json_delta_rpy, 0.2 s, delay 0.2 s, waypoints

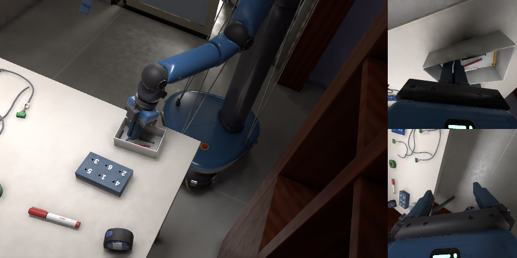R 612 -19 201, 41 28 -87, -10 -93 -35, 94. L 518 402 20, 26 13 -96, -44 90 0, 8. Camera 655 1027 884, -30 -55 -78, -95 28 17

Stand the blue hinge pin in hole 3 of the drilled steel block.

{"right": {"position": {"x": -0.3, "y": -0.1, "z": 0.4}}, "left": {"position": {"x": 1.1, "y": 0.8, "z": 26.3}, "rotation": {"roll": -0.1, "pitch": 0.3, "yaw": -0.2}, "grip": 0.06}}
